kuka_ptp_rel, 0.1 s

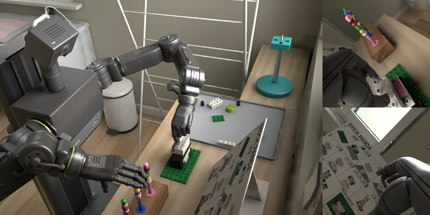R joints 147 78 -111 115 101 -62 17, 471 -281 286, 31 14 -94, 85 40 34, 81, tips 13 -10 103, 18 89 104, 3 90 105, -11 90 102, -24 88 86. L joints 104 44 -91 103 122 -64 -35, 464 67 120, 0 -1 -100, 2 100 -1, 16, tips 13 -20 104, 13 -59 106, 5 -38 53, -8 -35 47, -19 -35 43. Torso joints 506. Base. Camera 771 -652 854, -36 70 -61, 91 40 -8

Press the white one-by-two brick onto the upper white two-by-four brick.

L: GRIP(0.9)
